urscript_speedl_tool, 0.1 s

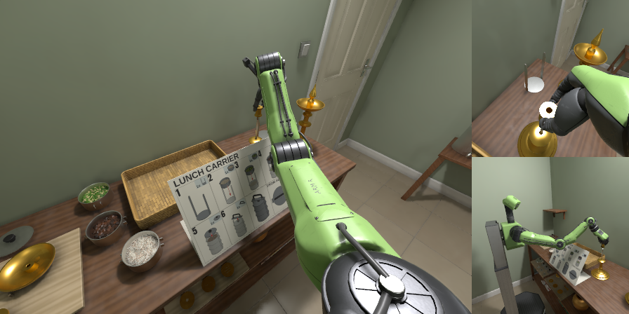R 94 330 706, -34 92 19, 71 12 70, 11, tips 17 29 124, 15 66 125, 7 45 63, -10 43 56. Base. Head -33 40. Camera 641, 0 64 77, 100 0 0

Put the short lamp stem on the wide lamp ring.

speedl(in_tool([-0.005, 0.004, 0.018, -0.07, 0.06, 0.04]), a=5)
rq_move(255)
set_thumb([0.000, 0.000, 0.000])
set_index([0.000, 0.000, 0.000])
set_middle([0.000, 0.000, 0.000])
set_ring([0.000, 0.000, 0.000])
set_base([0.000, 0.000, 0.00])
set_head([0.00, 0.00])
